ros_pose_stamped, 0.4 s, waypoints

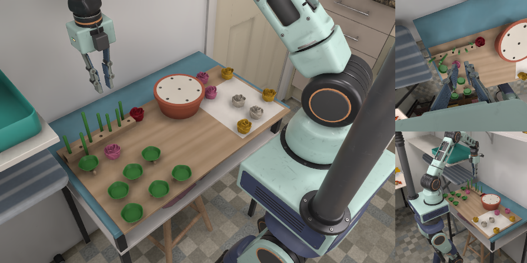R 557 212 1014, -1 -1 -100, 0 -100 1, 21. Base. Camera -146 531 1586, 50 -49 -72, -67 -74 3
pose: {position: {x: 0.5570, y: 0.2123, z: 1.0141}, orientation: {x: 1.000, y: -0.001, z: -0.004, w: 0.006}}
gripper: {position: 0.0212}
base: {forward: 0.0000, left: 0.0000, turn_left: 0.000}

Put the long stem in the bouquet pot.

pose: {position: {x: 0.5785, y: 0.2860, z: 0.9768}, orientation: {x: 1.000, y: -0.001, z: 0.000, w: 0.003}}
